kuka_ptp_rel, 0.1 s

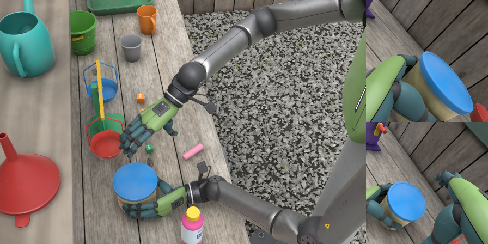R joints 54 21 -71 87 44 -42 15, 595 67 175, 19 18 -96, 62 74 26, 96, tips 15 -35 107, 21 129 108, 4 129 109, -13 130 106, -30 122 87. L joints 17 11 -47 65 104 56 14, 626 137 53, 94 -32 -14, -33 -94 -4, 96, tips 15 14 121, 21 -109 122, 4 -108 124, -12 -106 121, -28 -104 103. Camera 418 798 1129, 8 -66 -75, -99 -14 1

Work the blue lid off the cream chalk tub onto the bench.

R: PTP_REL {A1 1.89, A2 -2.84, A3 -1.82, A4 -4.54, A5 3.95, A6 0.32, A7 -3.70}
L: GRIP(92.1)
